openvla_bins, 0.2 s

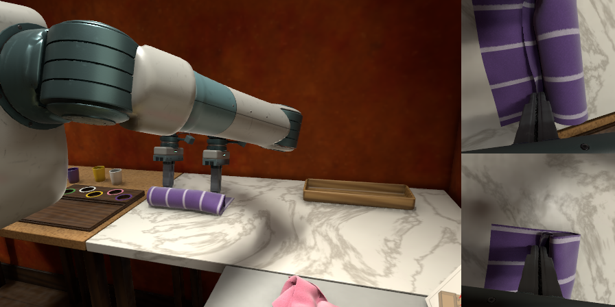R -50 155 1018, -4 100 1, -31 0 -95, 2. L -220 144 1084, -4 100 1, -31 0 -95, 2. Base. Camera 422, -4 -97 -25

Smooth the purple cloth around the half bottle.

127 129 125 128 128 128 0 127 129 126 127 128 128 0 128 128 128
